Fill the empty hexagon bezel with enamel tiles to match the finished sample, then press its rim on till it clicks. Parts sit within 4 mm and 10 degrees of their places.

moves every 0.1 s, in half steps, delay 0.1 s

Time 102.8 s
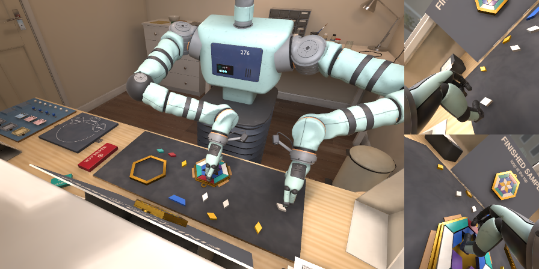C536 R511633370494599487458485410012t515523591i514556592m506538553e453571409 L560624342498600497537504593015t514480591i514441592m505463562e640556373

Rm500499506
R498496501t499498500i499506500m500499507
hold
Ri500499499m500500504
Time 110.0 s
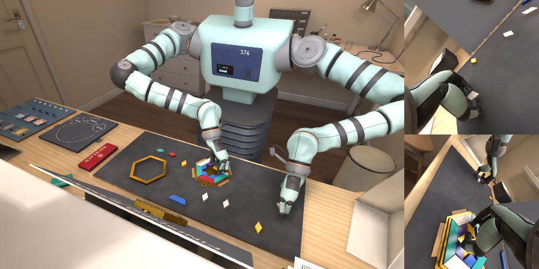C536 R515633378489599495555501417006t515525590i515550591m506537553e437564416 L560636342499600497537503593007t515476591i515449592m505463562e638564373

R496500502501500484500t500501499i500498499 Lt500495497i501506496m500500497
Rt500499500i500501500 Li500505497
Lt501494498i501506498m500500497
Rt500498500i500502500
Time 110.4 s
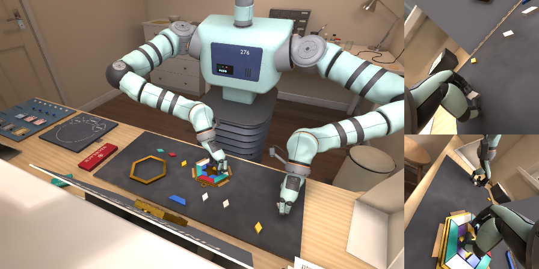C536 R515633378499600495555496417007t515525590i515551591m506537553e435564418 L560636342499600497537503593006t515475590i515450591m505463559e638564373

Rt500497500i500503500 Lm500500497
Lt500495498
Ri499503501
Rt500501500 Lm500500498
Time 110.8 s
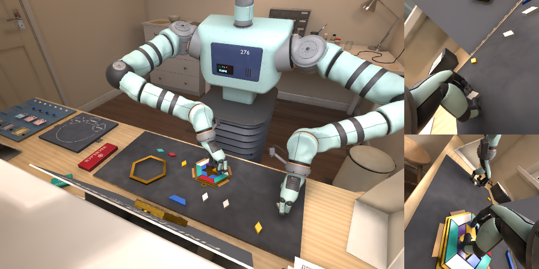C536 R515633378499600495555497417011t515522590i515553591m506537553e435564418 L560636342499600497537503593006t515475590i515450592m505463556e638563373

hold
hold
R499488503 L499484503m500499498
R497474504 L496470505
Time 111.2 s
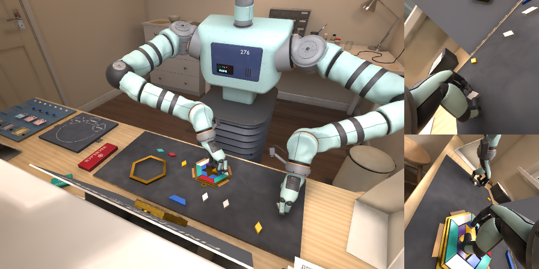C536 R515633378499600495555497417011t515523590i515555592m506537553e435564418 L560635342499600497537503593006t515475590i515450592m505463554e638563373

R489462505500498500500i500502500m500499503 L484464513
R479458508t500499500m500500505 L466464526
R465462511501496497500m500500506 L442470541500502500500
R454468515501494497500i500501500m500500505 L425478552
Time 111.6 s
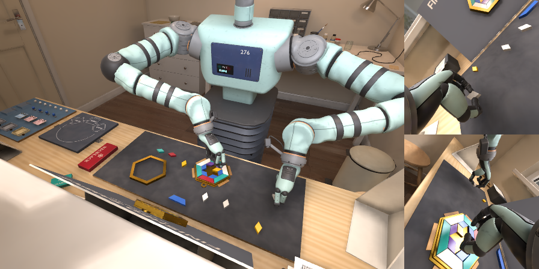C536 R511625379500600495557496418012t515522590i514556592m506537557e430556420 L553628347499600497538504592006t515475590i515450592m505462553e634564370

R446478517502494499500m500500505 L412484561500502500500e422552461
R441488517502492499500t499499501i499501500 L406486566500504500500e405554463
R441494517501492497500i500501500 L406488566e393558471
R442500518502494499500t500498500i500501500 L408488565500502500500e389554480
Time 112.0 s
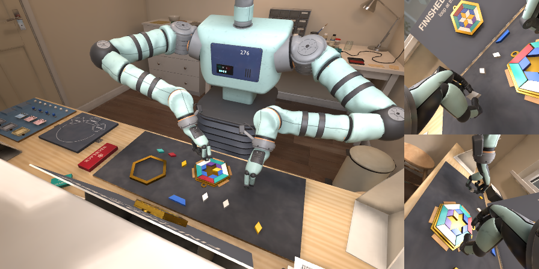C536 R498622382502600496561496421013t514522591i514557592m506537562e420550430 L533625361499600497540503592006t515475590i515450592m505462553e614576363

R448506517502494499500t500499500i500501500 L416492561500504500500e394544491
R455506514502494499500t500499500 L428492552e409532497
R468504512 L448492540
R479502508500498500500 L466494526501502502500
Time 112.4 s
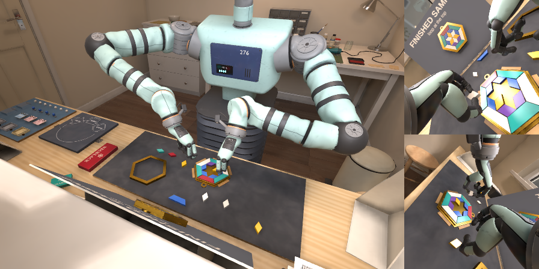C536 R488623385502600497564496424015t514520591i514558592m506537562e415547438 L516624372499600497541503591006t515475590i515450592m505462553e594584362

R489500505500498500500 L480496514
R495500503 L491496509
L498496505
L499496503
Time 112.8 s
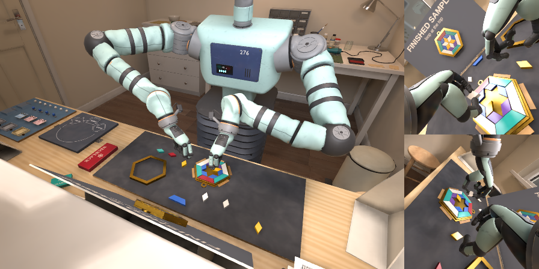C536 R486624386503600497565496424015t514520591i514558592m506537562e414546439 L513624374499600497542503591006t515475590i515450592m505462553e590585362

hold
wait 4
R503498501 L503498501
hold
L504498503
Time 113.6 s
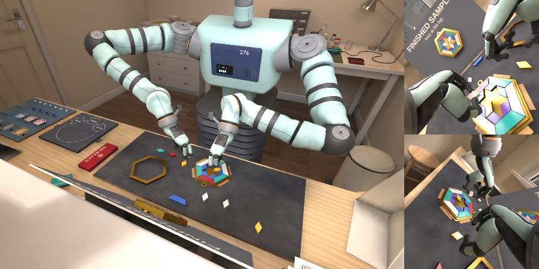C536 R486624386502600497565496424015t514520591i514558592m506537562e414546439 L513624374498600497542503591006t515475590i515450592m505462553e590585362

hold
hold
R502514504 L501512502506498504500
R502532504 L501530502515496508500
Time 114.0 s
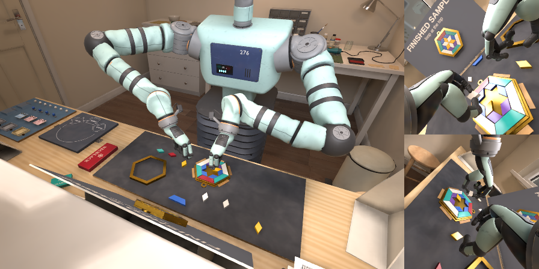C536 R486624386502600497565496424015t514520591i514558592m506537562e414547439 L513624374498600498542503591006t515475590i515450592m505462553e591586362

R503538501 L503534501520496512500
R503536501 L503528501521498514500
R501528502500500500500 L503518501514500511500
R501518502t500503500i500497500 L503510501
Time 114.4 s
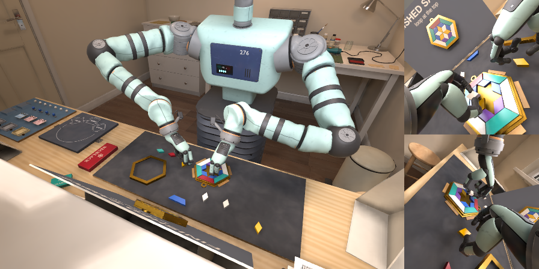C536 R486633386503600497565496424015t514520591i514558592m506537562e415555438 L513632374490599512540493591006t515475590i515450592m505462553e598588364

R501510502t500505500i500495500 L503502501
R501504502i500495500 L503500501
Ri501495500 L504498498
Rt500502500i500495500 L504498498499500498500
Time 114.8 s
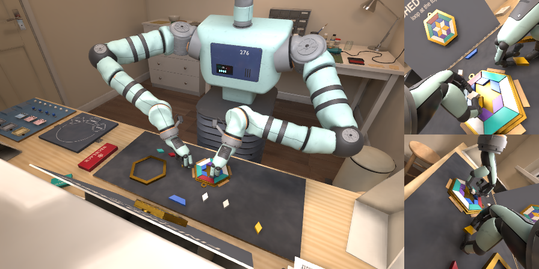C536 R486636386503600497565496424009t514524591i515554592m506537562e415556438 L514633374488598513540493591006t515475590i515450592m505462553e599588365

R503498501 L501500502490498494500
Rt500499499i500499499 L499500503482498487500
Rt501502498i501497498m500500499 L500500504478500484500
Rt501504498i501495497m500500497 L498500505479500486500t501497499i501505498
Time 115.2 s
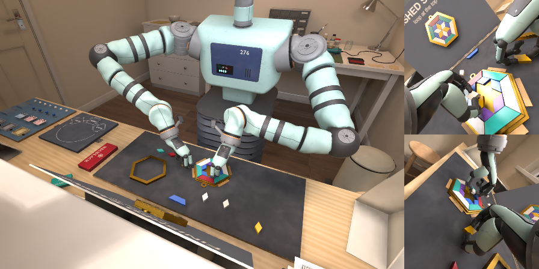C536 R486636386503600497565496424008t514524591i515551592m506537562e415556438 L514633374495600504539498592006t515475590i515450592m505462553e594590365

Rt501505498 L499500503487500491500t500499499i500502499e476502501
Rt501506498i501494498m500500497 Lt500501500i500499500
Rt500506498m500500497
Lt500502500i500498500
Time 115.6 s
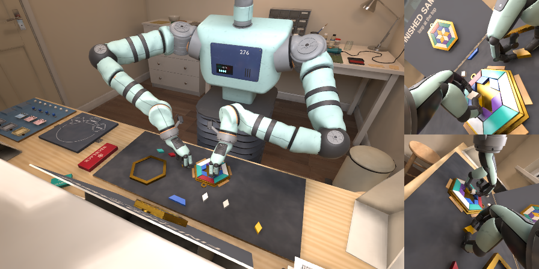C536 R486636386503600497565496424006t515525590i515550592m506537559e415556438 L514633374500600496539504592007t515475590i515449591m505462553e591591365

Ri501494497m500500497 Lt499503500i499497500
Lt499504500
Li499497501
Rm500500498 Li500497501
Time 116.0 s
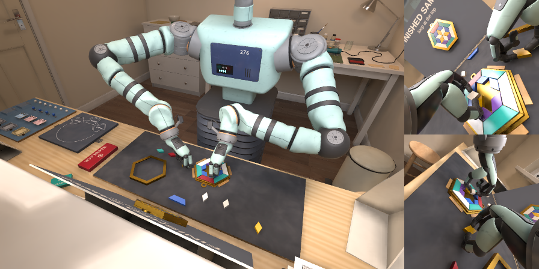C536 R486636386503600497565496424006t515525590i515550592m506537555e415556438 L514633374500600496539503592011t514478589i515447591m505462553e591591365

Lt500502501
hold
Rm500501499 Li500498501
hold
R501496502 L501498502
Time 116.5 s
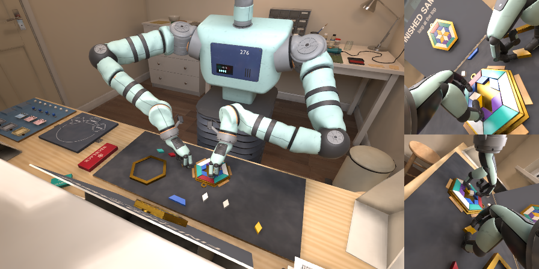C536 R486636386503600497565496424006t515525590i515550592m506538553e415556438 L514633374500600496539503592013t514480590i515445591m505462553e591590365

R501484502 L501488502i500499501
R503472501 L502476499500502500500t500498501i499498501m500501510
R512466496 L503464489500512500500t500498500i500501499m500501509
R522464491500502500500 L508458476500526500500i499499499m500500505
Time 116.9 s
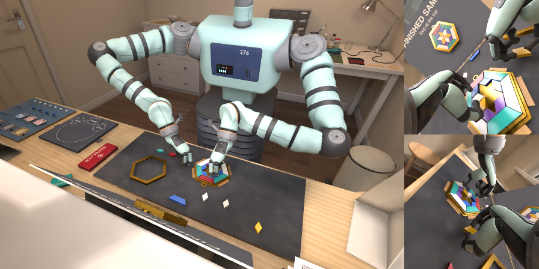C536 R487631386503600497565496424007t514525590i515550592m506538553e415553438 L514629372500600496543503590012t514479591i515444592m505464560e592588364

R537468481500506500500e520486465 L512460458500544500500m500500502
R548476475501506502500 L515466441503560501500t500501500i500498500
R555482472501506502500 L518478430503568501500m500500502
R559484470500508500500 L519490427501572502500i500498500
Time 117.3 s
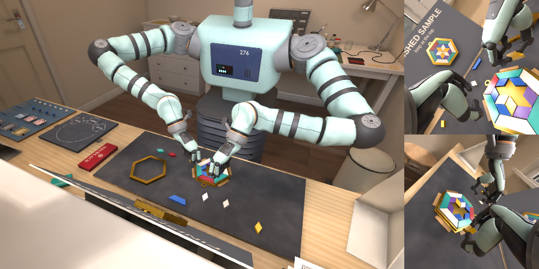C536 R497626380502600498562497421007t514525590i515550592m506538553e421552429 L517623360500600497576502565013t514479590i514443591m505463562e607572359

R553488473499508498500 L517498433502568504500
R545490477497506499500 L513502442502560504500t500501500
R532492484498504501500 L509502455501544502500
R522492491500504500500 L507502470501528502500
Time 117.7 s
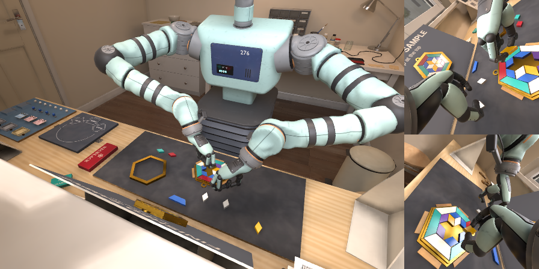C536 R507624375502600498558497418006t514525590i515550592m506538553e428554421 L520623347498600499597503526015t514480590i514441591m505463563e615562358

R513494495 L505502484501516502500
R508496498 L501498493499508503500
L500498500500504500500
L501498502
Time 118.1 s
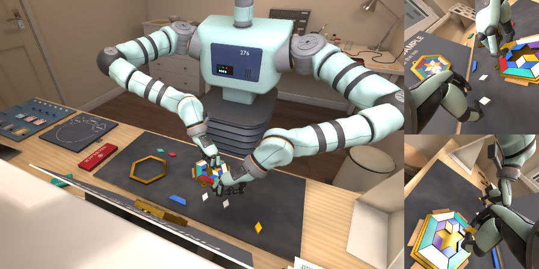C536 R509624373502600498557497418006t514525590i515550592m506538553e430554419 L521624345497600499598504517015t514480590i514441591m505463563e615561358

hold
hold
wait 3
L497498504
hold
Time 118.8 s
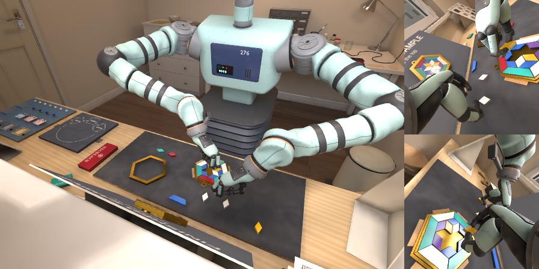C536 R509624373502600498557497418006t514525590i515550592m506538553e430554420 L520624345497600499598503517015t514480590i514441591m505463563e615561358

hold
R499496503
hold
R499506503504500498500 L499506503498502501500
R499524503514498493500 L498522501498506501500
R499532503521498489500 L497534499500508500500
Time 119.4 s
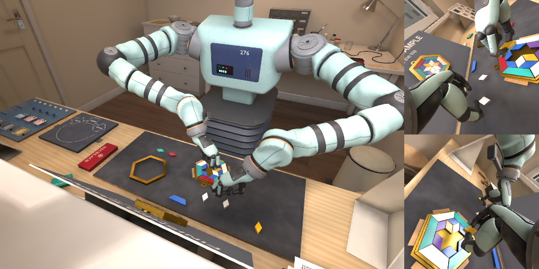C536 R509626374503600501557499418006t514525590i515550592m506538553e430555419 L520626345496600499599504516015t514480590i514441591m505463563e614563358

R498530501525498487500 L496538500e484518499
R500524500520500490500 L498532501500502500500
R500514500509502495500 L499522503
R499506503 L500514504t500495500i500505500
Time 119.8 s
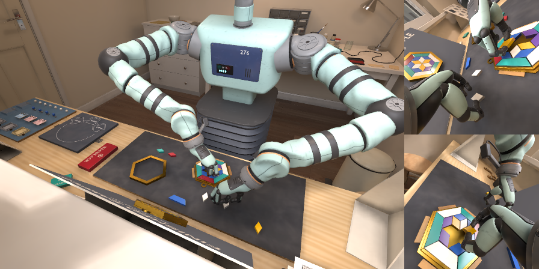C536 R509632374511598516558507419006t514525590i515550592m506538553e433554418 L520634344497600500599503512015t514480590i514441591m505463563e612566359

R498500501 L500506504
R499498498 Li500505500
L499498503i500505500
R499498503495500503500 Li500505500
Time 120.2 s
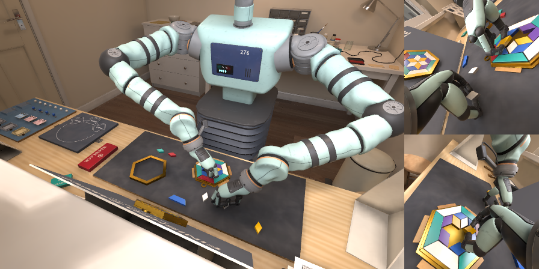C536 R509633373511598517558507419006t514525590i515550592m506538553e433554417 L520636344496600499599504513008t514475591i515446592m505463563e612567359

R500500504486500507500 Lt500498500
R501500506478500509500 Lt500501499i500501499
R500500504474500511500 L501498502t501498498i501503498m500500498
R502500504479500508500t501503499i501497498 Lt501496498i501505497m500500497
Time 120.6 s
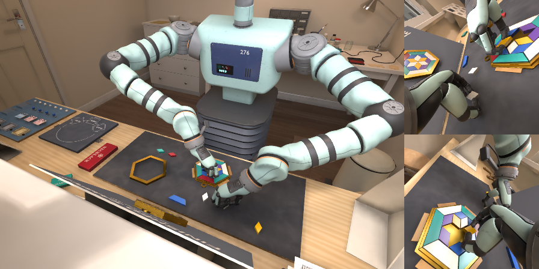C536 R509633373506600504557500418006t514525590i515550591m506538553e431560420 L520636344496600499599504512007t514476590i515449592m505463563e612567359

R501500502491500505500t499500500i500500501
Rt500499500i500501500 Lt500494498i501506498m500500497
Rt499498500i499502500
Rt500497500i500503500 Lm500500497
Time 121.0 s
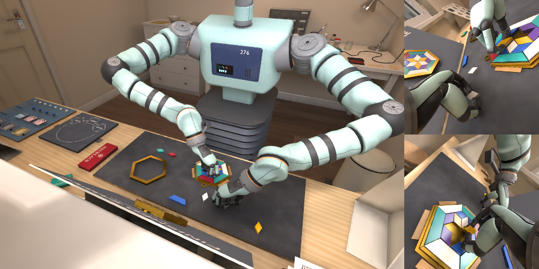C536 R509633373503600498557497418008t514524591i515551591m506538553e431562421 L520636344496600499599504513006t515475590i515450591m505463559e612567359

hold
Rt500498500i500503501 Lm500500497
Rt500500499i499503501
Rt500501500
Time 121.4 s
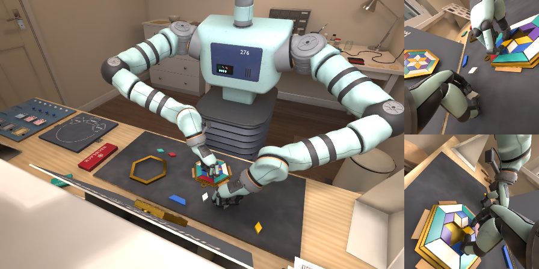C536 R509633373503600498557497418012t514521591i515553591m506538553e431562421 L520636344496600499599504513006t514474590i515450592m505463556e612567359

Ri499503502 Lm500500498
Rt500501500
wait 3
R499486503e500486496 L499484503
R496474502i499503502e497474495 L499472503
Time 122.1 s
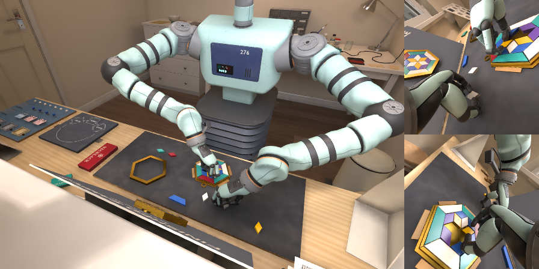C536 R509633373503600498557497418011t514523590i515554592m506538553e431561420 L520635344496600499599504513006t514474590i515449592m506463553e612566359

R484462495498498501500i500502500m500499503e489462501 L501466502
R466456486498494501500t500499500i500502499m500499506 L499466503500502500500
R445460476500492500500i500501499m500498506 L495472516500512500500
R428468469500490500500t500498500i500501499m499500505 L489480528500522500500
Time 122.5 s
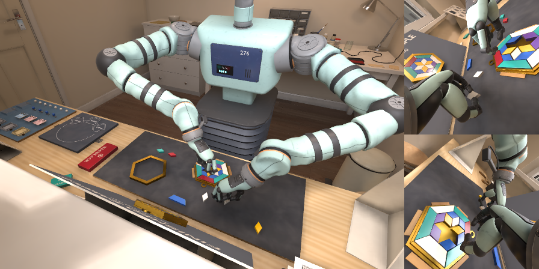C536 R503625371502600497560496420012t514522590i514557592m506537557e427550422 L519629345496600499599504511005t514474590i515449592m506463553e613563358

R423484468500488500500i500501500m499500504 L482486540500536500500
R428498469500490500500 L476488555500548500500
R447502475500492500500 L474488563500556500500
R463502485498494501500 L474490567500560500500
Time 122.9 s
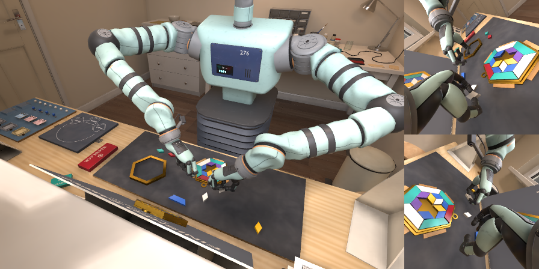C536 R487623363503600498566496425014t514521590i514558592m505537562e426539424 L515626355496600500598504480005t514474590i515449592m506463553e608563356

R478502493e510484493 L473490570502562499500
R489500497e508490494 L472490568502562499500
L475490562500556500500
L478492554500546500500
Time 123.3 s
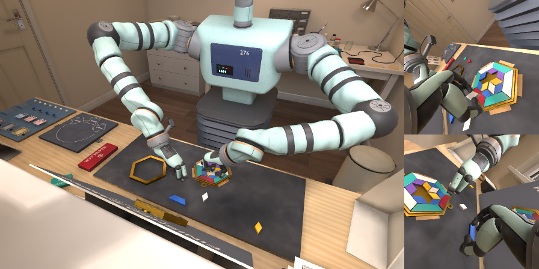C536 R483624361503600497568496426014t514521590i514558592m505537562e427537423 L509625369497600502578504438005t514474590i515449592m506463553e596566355

R502498504 L485494541500534500500
L489494528500524500500
L495494516502514499500
L498496510502506499500
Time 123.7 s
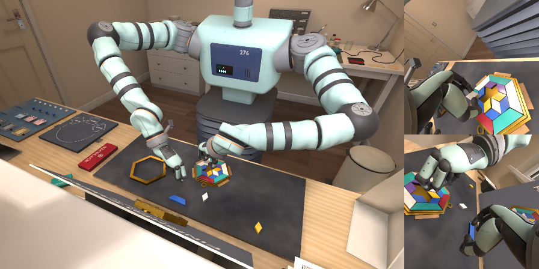C536 R482624361503600497567496426014t514521590i514558592m505537562e427537423 L506624377497600503561504421005t514474590i515449592m506463553e590567355

L500498504500504500500
hold
hold
hold
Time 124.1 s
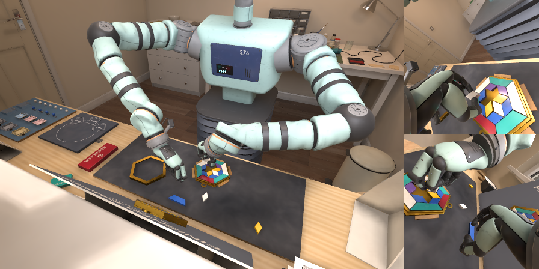C536 R482624361503600497567496426014t514521590i514558592m505537562e427537423 L505624378498600503559504419005t514474590i515449592m506463553e589567355

hold
R505498504
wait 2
R503498505
hold
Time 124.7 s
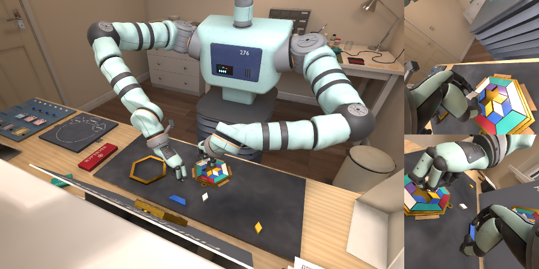C536 R483624361503600497567496426014t514521590i514558592m505537562e427537423 L505624378498600503559504419005t514474590i515449592m506463553e589567355

hold
L501512502497498511500
L501528502496496522500t501495499i501507497m500499499
L503532501497498529500
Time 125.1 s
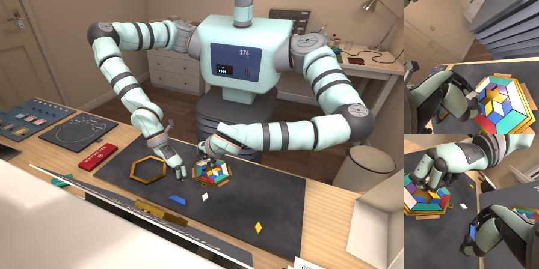C536 R483624361503600497568496426014t514521590i514558592m505537562e427537423 L505626378492600502560506420005t514474590i515449592m506463553e593572356

L503528501497498529500
L503520501496498518500
L501510502
L504504503501500502500
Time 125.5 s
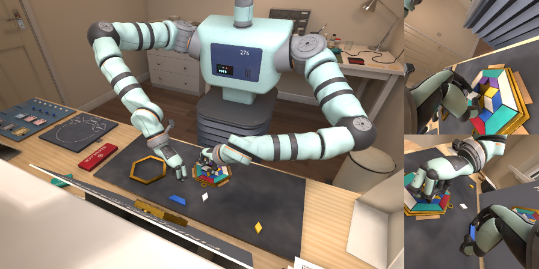C536 R483624361503600497567496426014t514521590i514558592m505537562e427537423 L505632377476597499559514420006t515475591i515450592m505462553e598578359

L506500504
hold
L504500503499500498500
L501498502501502484500
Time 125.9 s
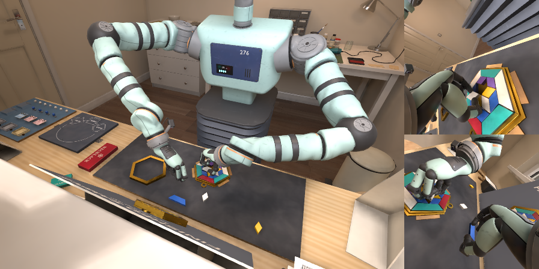C536 R483624361503600497567496426014t514521590i514558592m505537562e427537423 L506632378476597500559514420006t514475590i515450592m505462553e599579359

L498496501502502470500
L498496501504500464500
L499496503504500464500
L499498503502500465500
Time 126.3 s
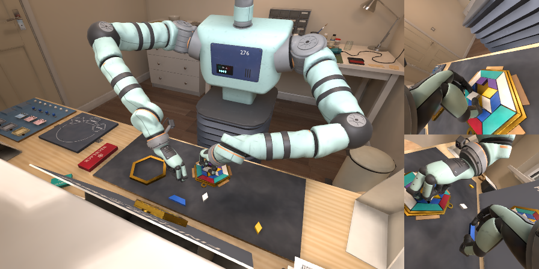C536 R483624361503600497567496426014t514521590i514558592m505537562e427537423 L506633377498600502560503420006t515475591i515450592m505462552e588572356

L499500503502500468500
L496498502501500479500
L496498502
L498498501
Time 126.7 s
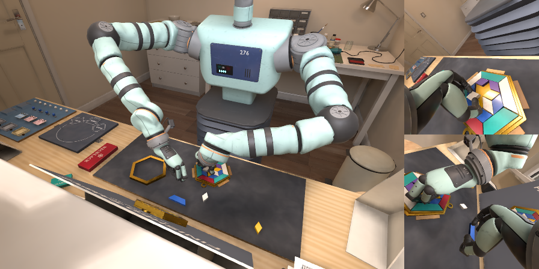C536 R483624361503600497568496426014t514521590i514558592m505537562e427537423 L506633378517598504560493420006t515475591i515450592m505462552e580569356

hold
L501498502499500512500e513504500
L501498502497500521500
L505500502498500526500
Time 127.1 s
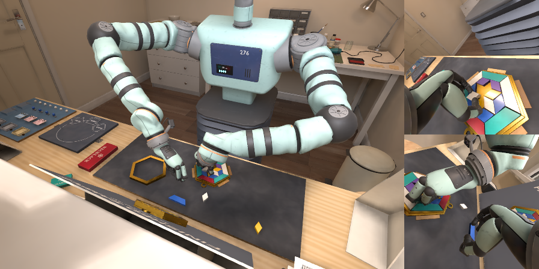C536 R483624361503600497568496426014t514521590i514558592m505537562e427537423 L505633378511599503560496420006t515475591i515450592m505462552e583570356

L505500502498500526500t501495498i501504498
L503500501497500517500t500498499i500501499
Lt500501500i500499500
Lt500502500i500499500
